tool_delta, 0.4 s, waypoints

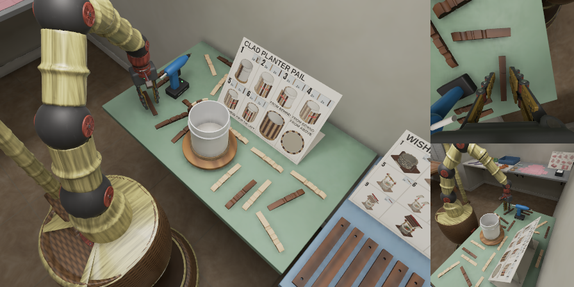R -264 953 843, 0 100 -1, -89 0 -45, 36. Base. Camera 1001, 0 83 55, 100 0 0

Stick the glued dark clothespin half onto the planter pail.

R499500520500500500495
